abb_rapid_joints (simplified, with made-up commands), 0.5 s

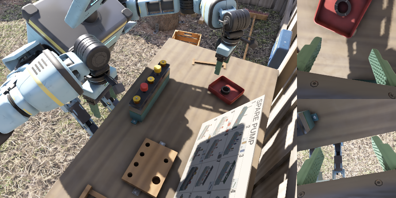R joints 150 54 -86 121 -60 104 -113, 378 -232 228, 0 0 -100, 8 -100 0, 80. L joints 131 31 -86 71 -84 101 -144, 616 227 155, 1 0 -100, -7 -100 0, 80. Torso joints 365. Base. Camera 735 -527 784, -35 53 -77, 84 54 -1
T_ROB_R: MoveAbsJ [150.1,54.0,-86.2,121.4,-59.7,103.9,-113.0], v10, fine, tool0;
T_ROB_R: g_MoveTo 80.0;
T_ROB_L: MoveAbsJ [131.3,31.3,-86.3,70.7,-84.4,101.5,-143.8], v10, fine, tool0;
T_ROB_L: g_MoveTo 79.6;
Set_torso [364.5];
Set_base [0.0,0.0,0.0];

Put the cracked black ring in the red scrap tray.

T_ROB_L: MoveAbsJ [131.5,32.2,-85.8,73.7,-83.7,102.2,-141.5], v30, fine, tool0;
